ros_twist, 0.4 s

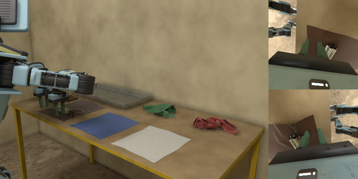R 374 -136 840, 0 0 -100, -100 -1 0, 30. L 373 40 844, -1 0 -100, 100 2 -1, 30. Base. Camera -407 -1411 1366, 73 64 -26, 66 -75 1

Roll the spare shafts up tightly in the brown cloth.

right_twist: {linear: {x: 0.000, y: -0.002, z: -0.030}, angular: {x: 0.00, y: 0.00, z: 0.00}}
right_gripper: {position: 0.030}
left_twist: {linear: {x: 0.000, y: -0.001, z: -0.033}, angular: {x: 0.00, y: 0.00, z: 0.00}}
left_gripper: {position: 0.030}
cmd_vel: {linear: {x: 0.000, y: 0.000}, angular: {z: 0.000}}
